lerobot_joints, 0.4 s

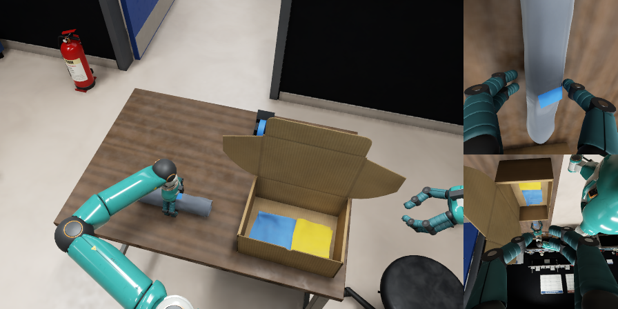R joints 156 93 -85 77 -29 103 42, 438 -266 390, -1 70 -71, -100 0 1, 25, tips 0 -22 146, 12 21 147, -12 21 147. L joints 129 102 -100 109 -81 76 34, 497 395 33, 13 1 -99, 99 1 13, 72, tips 0 45 145, 12 -45 147, -12 -44 146. Torso joints 350. Base. Camera -82 41 1184, 58 15 -80, 27 -96 1
{"right_j1.pos": 156.1, "right_j2.pos": 92.8, "right_j3.pos": -85.1, "right_j4.pos": 77.1, "right_j5.pos": -28.9, "right_j6.pos": 103.2, "right_j7.pos": 42.1, "right_grip.pos": 20, "right_thumb_x.pos": 0.0, "right_thumb_y.pos": -21.7, "right_thumb_z.pos": 145.8, "right_index_x.pos": 11.5, "right_index_y.pos": 20.7, "right_index_z.pos": 147.2, "right_middle_x.pos": -11.5, "right_middle_y.pos": 20.6, "right_middle_z.pos": 147.0, "left_j1.pos": 128.5, "left_j2.pos": 101.6, "left_j3.pos": -99.6, "left_j4.pos": 109.2, "left_j5.pos": -80.7, "left_j6.pos": 76.0, "left_j7.pos": 33.8, "left_grip.pos": 57, "left_thumb_x.pos": 0.0, "left_thumb_y.pos": 44.9, "left_thumb_z.pos": 145.5, "left_index_x.pos": 11.5, "left_index_y.pos": -44.7, "left_index_z.pos": 147.0, "left_middle_x.pos": -11.5, "left_middle_y.pos": -43.5, "left_middle_z.pos": 146.5, "t1.pos": 350.3, "forward.pos": 0.0, "left.pos": 0.0, "turn_left.pos": 0.0}

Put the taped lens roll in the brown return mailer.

{"right_j1.pos": 156.1, "right_j2.pos": 92.8, "right_j3.pos": -85.1, "right_j4.pos": 77.1, "right_j5.pos": -28.8, "right_j6.pos": 103.2, "right_j7.pos": 42.1, "right_grip.pos": 20, "right_thumb_x.pos": 0.0, "right_thumb_y.pos": -21.0, "right_thumb_z.pos": 145.7, "right_index_x.pos": 11.5, "right_index_y.pos": 20.3, "right_index_z.pos": 147.2, "right_middle_x.pos": -11.5, "right_middle_y.pos": 20.7, "right_middle_z.pos": 147.0, "left_j1.pos": 128.5, "left_j2.pos": 101.5, "left_j3.pos": -99.5, "left_j4.pos": 109.0, "left_j5.pos": -80.7, "left_j6.pos": 76.0, "left_j7.pos": 33.7, "left_grip.pos": 47, "left_thumb_x.pos": 0.0, "left_thumb_y.pos": 35.6, "left_thumb_z.pos": 144.5, "left_index_x.pos": 11.5, "left_index_y.pos": -36.9, "left_index_z.pos": 146.0, "left_middle_x.pos": -11.5, "left_middle_y.pos": -35.2, "left_middle_z.pos": 145.5, "t1.pos": 350.3, "forward.pos": 0.0, "left.pos": 0.1, "turn_left.pos": 0.0}
